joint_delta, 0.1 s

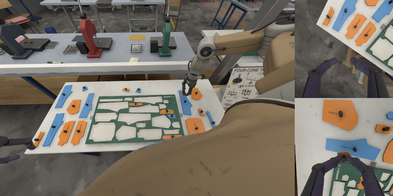R joints 98 66 -122 105 -65 -4 -36, 319 -447 72, -1 -1 -100, -96 29 0, 7, tips 0 -12 146, 0 12 146. L joints 122 54 -128 120 -72 10 -108, 330 363 184, 0 0 -100, 19 -98 0, 33, tips 0 25 146, 0 -25 147. Torso joints 568. Base. Head -28 56. Camera 80 -34 605, 49 -26 -83, -47 -88 0

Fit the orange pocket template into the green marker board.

R493432502534507487362493t500511495i500485493 L499500500499501499499500t500500500i500500500 T501 B500500500
